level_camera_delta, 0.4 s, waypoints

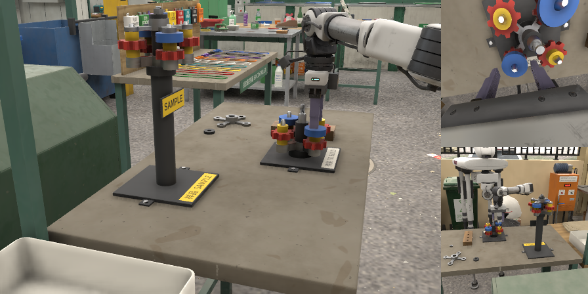R 226 301 1065, 1 100 -1, 31 0 95, 60. Base. Camera 1265, 0 33 94, 100 0 0

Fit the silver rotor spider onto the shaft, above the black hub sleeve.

R479437542501489500500 B500500500
